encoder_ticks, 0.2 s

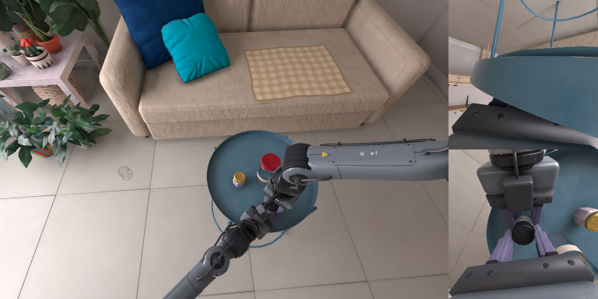R joints 95 34 -127 106 -56 -5 -155, 429 -201 583, 0 0 -100, 72 69 0, 44. L joints 7 2 -54 82 -2 -20 7, 429 -199 532, 55 -72 -43, 80 60 1, 44. Torso joints 179. Base. Head -6 58. Camera 228 -7 1298, 52 -5 -85, -10 -100 0
3127,2440,608,3256,1408,1990,285,44,2130,2076,1430,2984,2023,1822,2133,44,179,0,0,2048,1983,2712

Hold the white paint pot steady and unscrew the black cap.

3141,2434,585,3262,1426,1995,134,34,2148,2087,1437,2977,1967,1839,2151,34,180,0,0,2048,1984,2712
